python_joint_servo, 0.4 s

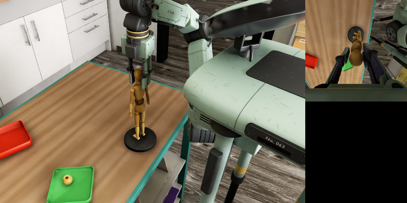R joints 49 124 -36 112 -33 115 166, 428 113 282, 0 0 -100, -96 -29 0, 37. Torso joints 599. Base. Camera -71 600 741, 52 -58 -62, -74 -68 1
arm.servo_j([0.863, 2.161, -0.634, 1.947, -0.572, 2.004, 2.899])
arm.gripper.move(0.037)
torso.move(0.599)
base.move(0.000, 0.000, 0.000)

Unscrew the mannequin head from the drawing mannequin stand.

arm.gripper.move(0.018)
